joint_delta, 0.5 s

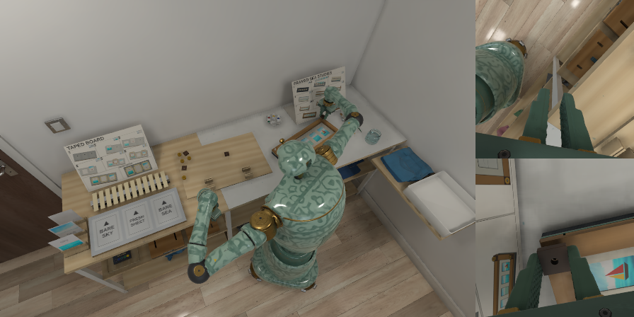R joints 52 95 -54 64 128 -95 -82, 334 -727 65, 0 -1 -100, -98 18 0, 29. L joints 81 82 -56 139 142 -126 13, 343 328 146, 0 0 -100, 100 2 0, 14. Torso joints 247. Base. Camera -114 608 1382, 40 -42 -82, -74 -68 -1

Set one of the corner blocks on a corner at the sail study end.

R499499500499499502499471 B500500500
